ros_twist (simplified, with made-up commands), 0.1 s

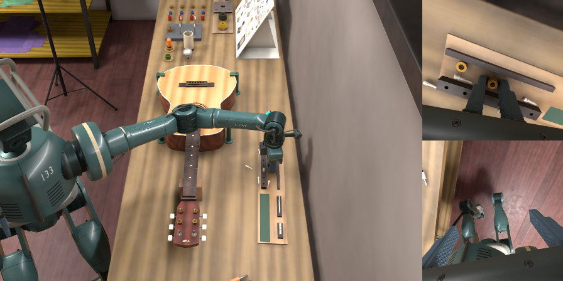R 324 -140 1132, 0 0 -100, 0 -100 0, 110. L 232 767 821, -1 1 -100, 91 -42 -2, 21. Base. Camera 1218 15 2132, -64 34 -69, 48 88 -2

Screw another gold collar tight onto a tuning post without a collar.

right_twist: {linear: {x: 0.000, y: 0.000, z: 0.000}, angular: {x: 0.00, y: 0.00, z: 0.00}}
right_gripper: {position: 0.110}
left_twist: {linear: {x: -0.001, y: 0.000, z: 0.000}, angular: {x: 0.00, y: -0.08, z: -0.01}}
left_gripper: {position: 0.008}
cmd_vel: {linear: {x: 0.000, y: 0.000}, angular: {z: 0.00}}
